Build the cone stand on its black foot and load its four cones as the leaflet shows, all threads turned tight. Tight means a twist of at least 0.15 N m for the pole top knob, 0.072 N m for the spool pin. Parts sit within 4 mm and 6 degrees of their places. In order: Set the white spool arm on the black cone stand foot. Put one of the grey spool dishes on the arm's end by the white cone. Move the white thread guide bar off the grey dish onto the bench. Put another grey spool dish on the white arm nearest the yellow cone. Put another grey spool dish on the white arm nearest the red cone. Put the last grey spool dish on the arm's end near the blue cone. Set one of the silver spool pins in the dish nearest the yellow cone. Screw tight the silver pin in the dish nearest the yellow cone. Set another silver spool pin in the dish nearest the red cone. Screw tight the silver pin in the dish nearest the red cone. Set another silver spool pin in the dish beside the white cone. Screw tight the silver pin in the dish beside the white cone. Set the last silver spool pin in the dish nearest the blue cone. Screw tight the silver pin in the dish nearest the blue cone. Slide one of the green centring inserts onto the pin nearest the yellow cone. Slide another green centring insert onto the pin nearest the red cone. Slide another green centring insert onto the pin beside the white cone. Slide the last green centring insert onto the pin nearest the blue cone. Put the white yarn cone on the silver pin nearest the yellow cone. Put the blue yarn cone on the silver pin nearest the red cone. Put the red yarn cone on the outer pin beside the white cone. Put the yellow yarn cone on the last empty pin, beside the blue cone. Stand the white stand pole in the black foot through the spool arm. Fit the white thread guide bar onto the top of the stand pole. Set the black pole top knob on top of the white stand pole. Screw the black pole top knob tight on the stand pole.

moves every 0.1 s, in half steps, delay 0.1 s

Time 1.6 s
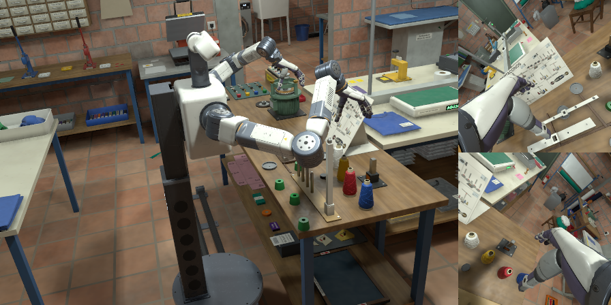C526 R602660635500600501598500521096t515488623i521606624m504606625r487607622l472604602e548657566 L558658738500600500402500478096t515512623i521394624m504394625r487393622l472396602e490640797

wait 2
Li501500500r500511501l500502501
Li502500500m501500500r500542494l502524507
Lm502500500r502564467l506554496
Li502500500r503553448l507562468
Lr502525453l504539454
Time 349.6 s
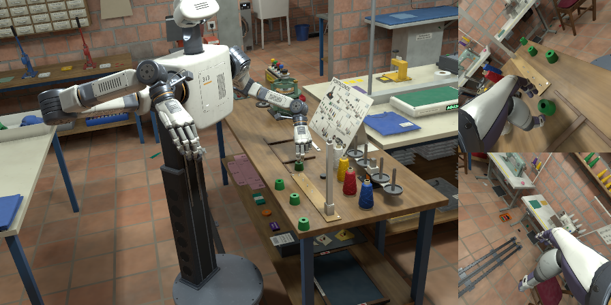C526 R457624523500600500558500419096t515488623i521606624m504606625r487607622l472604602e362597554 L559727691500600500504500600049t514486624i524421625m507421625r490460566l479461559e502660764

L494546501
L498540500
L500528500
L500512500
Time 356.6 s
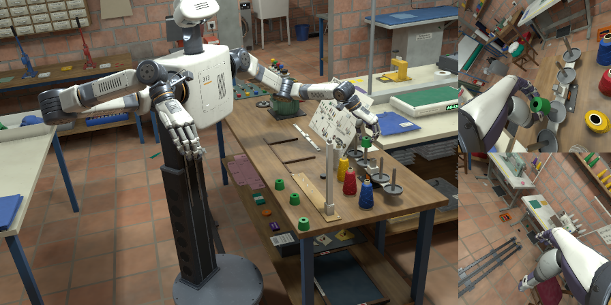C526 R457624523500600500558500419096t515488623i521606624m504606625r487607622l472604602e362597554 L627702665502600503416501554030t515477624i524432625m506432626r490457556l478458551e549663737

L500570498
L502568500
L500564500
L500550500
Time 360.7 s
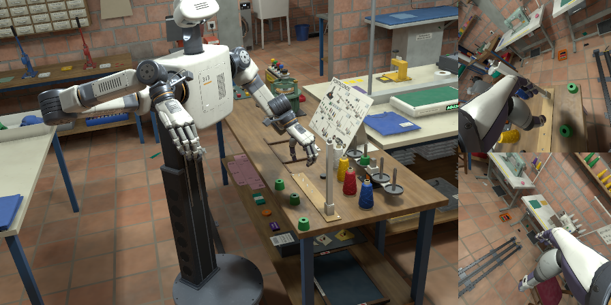C526 R457624523500600500558500419096t515488623i521606624m504606625r487607622l472604602e362597554 L547690604500600500429500571050t515486624i523421625m507420626r491460566l479461560e540684691

L476576425
L494590434500504500500e482508479
L505600440
L510600443498502500500
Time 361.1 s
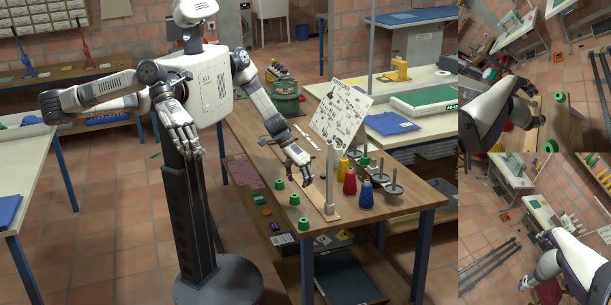C526 R457624523500600500558500419096t515488623i521606624m504606625r487607622l472604602e362597554 L544706590501600501431500572050t515486624i523421625m507420626r491460566l479461560e535686685

L508596448498502500500
L507588452498502500500
L507572460498502500500
L507552472
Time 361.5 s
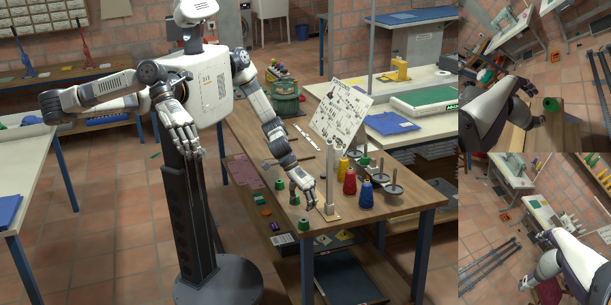C526 R457624523500600500558500419096t515488623i521606624m504606625r487607622l472604602e362597554 L545723580500600501432500573050t515486624i523421625m507420626r491460566l479461560e531687681

L505528485
hold
hold
L500500502
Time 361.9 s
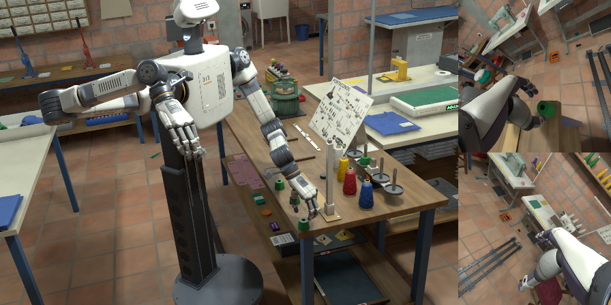C526 R457624523500600500558500419096t515488623i521606624m504606625r487607622l472604602e362597554 L545726578500600500432500574050t515486624i523421625m507420626r491460566l479461560e531687679

hold
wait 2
L500518502
L498536502
L496548503
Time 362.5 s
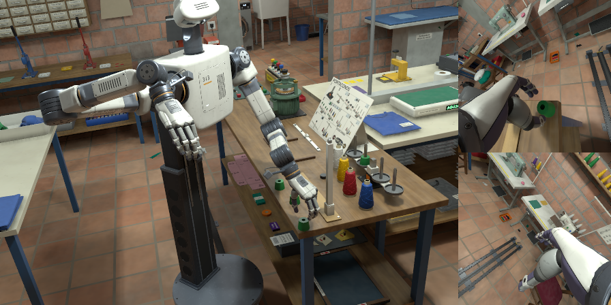C526 R457624523500600500558500419096t515488623i521606624m504606625r487607622l472604602e362597554 L545728578500600500432500573050t515486624i523421625m507420626r491460566l479461560e530688680

L498542500e498500502
L498526500e502498502
Le502498502
L500500500
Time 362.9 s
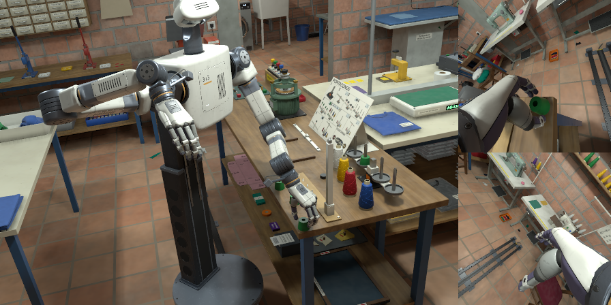C526 R457624523500600500558500419096t515488623i521606624m504606625r487607622l472604602e362596554 L545735578500600500432500574050t515486624i523421625m507420626r491460566l479461560e529688680

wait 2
Lt500495500i500505501m500506500
hold
Lt500495500i500505500m500506500
Lt500496500i500506500m500506500
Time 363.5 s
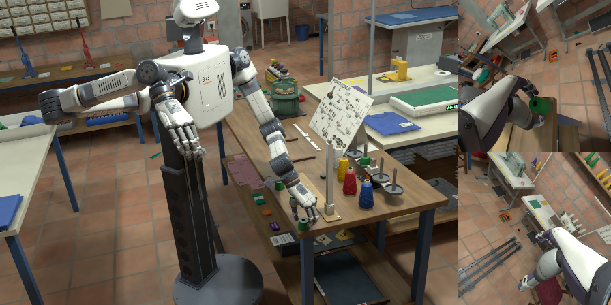C526 R457624523500600500558500419096t515488623i521606624m504606625r487607622l472604602e362596554 L545735578500600500432500573042t516482625i523425626m507425626r491460566l479461560e529688681

Lt499496500i500507500m500506500
Lt499496500i500506500m500506500
Lt500495500i500507500m500506500
Lt500497499i500503499m500502499
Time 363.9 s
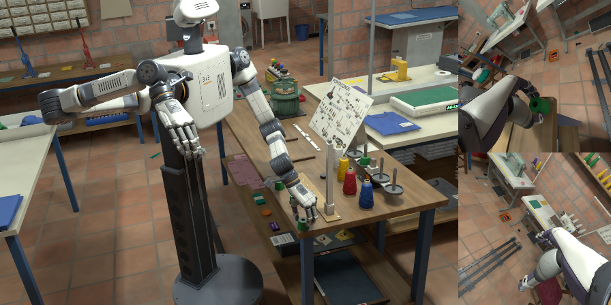C526 R457624523500600500558500419096t515488623i521606624m504606625r487607622l472604602e362596554 L545735578500600500432500573033t515480625i524431626m507431626r491460566l479461560e529688681

Lt501491498i500504499m499503498r499500499l500500499
Lt501485497i499506498m499505497r500500497l500500497
L502492500t502484497i499507498m499507498l501500497
L500478500i499508498r500500497
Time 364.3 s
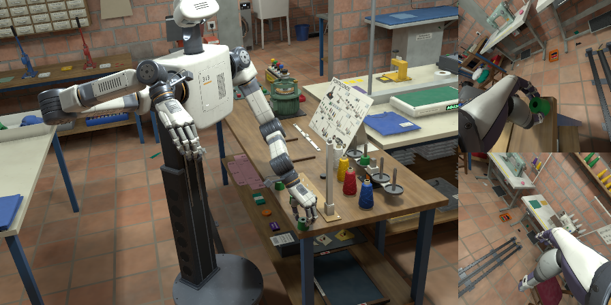C526 R457624523500600500558500419096t515488623i521606624m504606625r487607622l472604602e362596554 L545735578500600500432500573031t515478624i524432626m506432625r490460564l479461558e529688681

L500464500m500508498r500500497l501499497
L500462500t501485497
L502470500r500500497
L500484500r500500497l500500498
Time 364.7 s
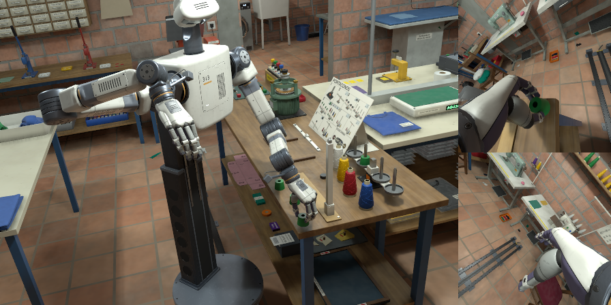C526 R457624523500600500558500419096t515488623i521606624m504606625r487607622l472604602e362596554 L545729579500600500432500573031t515478624i524433626m506432625r491460561l479460555e531687680

hold
Lr500499497l500500498
hold
hold
Lr499499499l500499499
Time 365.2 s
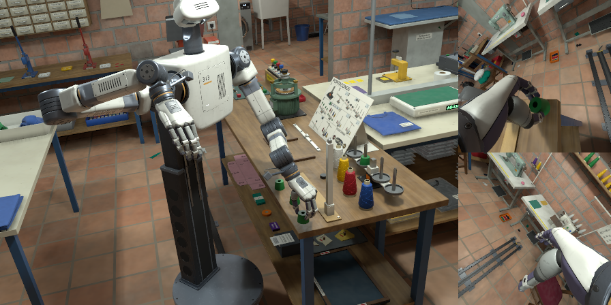C526 R457624523500600500558500419096t515488623i521606624m504606625r487607622l472604602e362596554 L545728579500600500432500573031t515478624i524433626m506432625r491459557l479460552e531687680

L502494510
L505480528
L508464551r500498499l500499499
L509448570
L512440583
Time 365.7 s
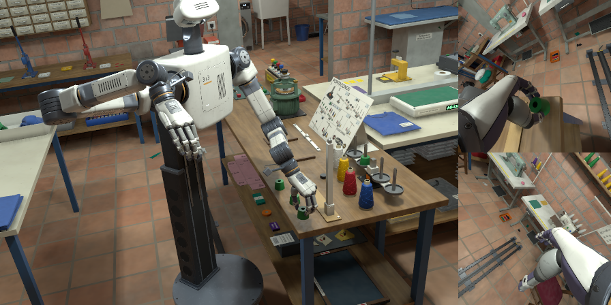C526 R457624523500600500558500419096t515488623i521606624m504606625r487607622l472604602e362596554 L546723585500600500432501573031t515478624i524433626m506432625r490458556l478459551e533688688

L513434591
L513434593e532484575
L513432593e532478575
L515432593
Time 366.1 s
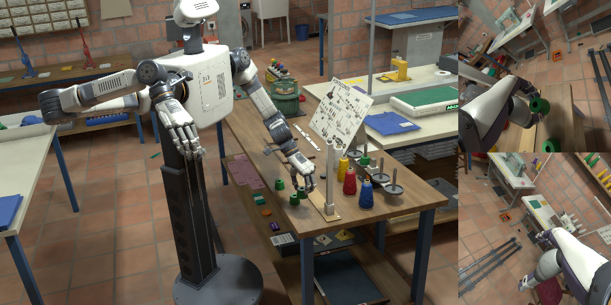C526 R457624523500600500558500419096t515488623i521606624m504606625r487607622l472604602e362597554 L548710602501600499432501573031t515478624i524433626m506432625r490457556l478458551e538685703

L513432593
L522438594
L538444593
L559460587
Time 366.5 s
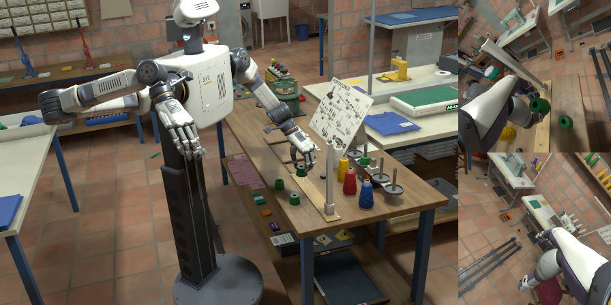C526 R457624523500600500558500419096t515488623i521606624m504606625r487607622l472604602e362597554 L552697621500600499432501573030t515478624i524433626m506432625r490457556l478458551e542678719

L578476579
L591490571502500500500
L597496563
L602498556
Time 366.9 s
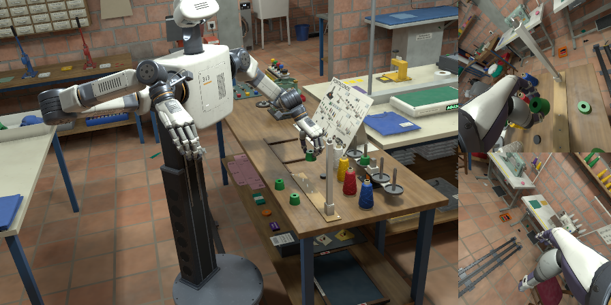C526 R457624523500600500558500419096t515488623i521606624m504606625r487607622l472604602e362597554 L567693636500600500432500574030t515478624i524433626m506432625r490457556l478458551e547666736

L605500549
L608500535
L612500513
L614500491
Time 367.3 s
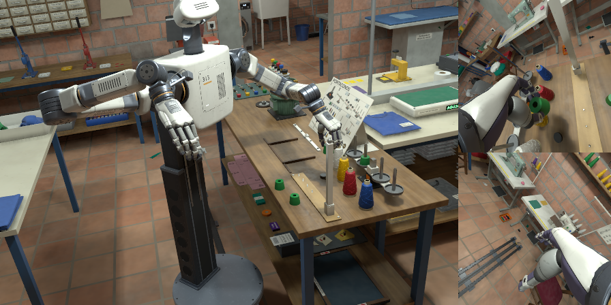C526 R457624523500600500558500419096t515488623i521606624m504606625r487607622l472604602e362597554 L585693644500600500432500574030t515478624i524433626m506432625r490457556l478458551e549659742

L613500473
L611500463
L608500459
L605500462
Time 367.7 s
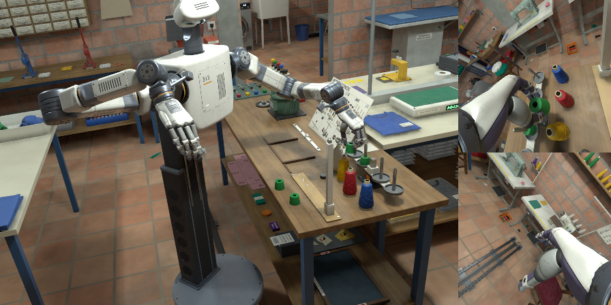C526 R457624523500600500558500419096t515488623i521606624m504606625r487607622l472604602e362597554 L610693640500600500432500574030t515478624i524433626m506432625r490457556l478458551e558660728

L601498463
L586500468
L567500475
L542502484
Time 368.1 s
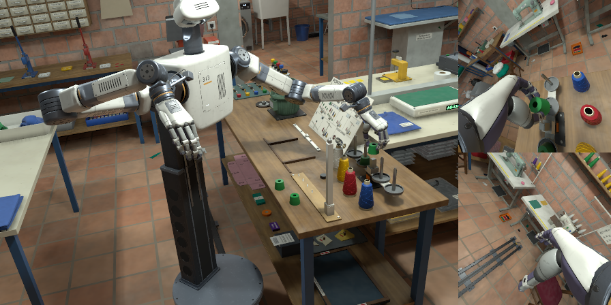C526 R457624523500600500558500419096t515488623i521606624m504606625r487607622l472604602e362597554 L628693633500600500432500574030t515478624i524433626m506432625r490457556l478458551e564659714

L519500492
hold
L500498502500500498500
hold
